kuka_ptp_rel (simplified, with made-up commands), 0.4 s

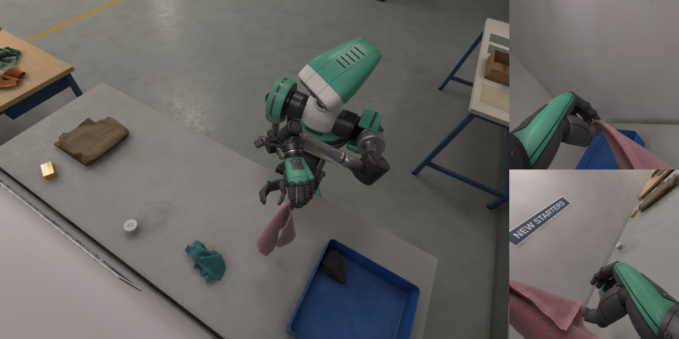R joints 10 -3 -48 119 -77 -71 146, 493 -11 216, 95 30 0, 30 -95 -1, 46, tips 15 16 125, 21 77 126, 4 78 126, -13 78 122, -27 79 110. L joints 116 13 -74 80 28 -115 74, 599 84 466, 44 32 -84, -67 -51 -54, 0, tips 15 -43 122, 21 -59 125, 4 -56 124, -12 -53 122, -27 -55 109. Torso joints 240. Base. Camera 987 130 1161, -52 -24 -82, -49 87 5

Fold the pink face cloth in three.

R: PTP_REL {A1 3.81, A2 -1.64, A3 -3.61, A4 -3.84, A5 -2.16, A6 -7.42, A7 1.46}
R: GRIP(46.4)
L: PTP_REL {A1 8.97, A2 -3.96, A3 -12.56, A4 -7.91, A5 11.93, A6 0.11, A7 7.91}
L: SET_middle({middle_x -0.1, middle_y 0.9, middle_z 0.6})
